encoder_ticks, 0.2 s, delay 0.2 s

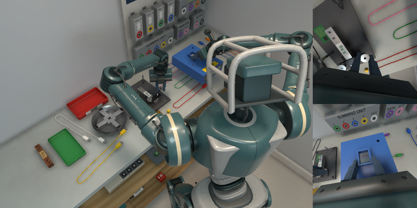R joints 115 34 -115 101 -105 42 49, 586 -73 180, 61 34 -71, 49 -87 1, 41. L joints 107 31 -114 92 -76 74 47, 495 144 76, 0 0 -100, -16 -99 0, 23. Torso joints 363. Base. Camera -384 357 1003, 64 -14 -76, -23 -97 -2
3352,2439,742,3200,850,2522,2606,41,3265,2403,746,3098,1185,2892,2583,23,363,0,0,2048

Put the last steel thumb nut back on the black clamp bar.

3352,2440,743,3201,850,2522,2607,31,3328,2416,707,3131,1227,2887,3157,0,364,0,0,2048
